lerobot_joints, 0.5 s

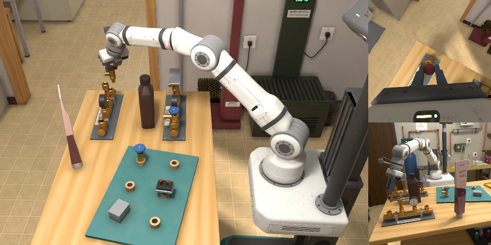R joints 25 47 52 -16 56 35, 750 -375 191, 28 -39 -88, -81 -59 0, 27. Torso joints 551. Base. Camera 371 989 1035, 4 -77 -64, -100 -6 0
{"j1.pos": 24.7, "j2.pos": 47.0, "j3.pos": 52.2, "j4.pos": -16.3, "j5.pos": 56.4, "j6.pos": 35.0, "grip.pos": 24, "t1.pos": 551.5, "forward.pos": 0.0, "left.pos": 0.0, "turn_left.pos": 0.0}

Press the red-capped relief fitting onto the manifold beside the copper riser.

{"j1.pos": 24.7, "j2.pos": 55.4, "j3.pos": 42.9, "j4.pos": -18.1, "j5.pos": 58.3, "j6.pos": 39.2, "grip.pos": 0, "t1.pos": 551.5, "forward.pos": 0.1, "left.pos": 0.0, "turn_left.pos": 0.0}
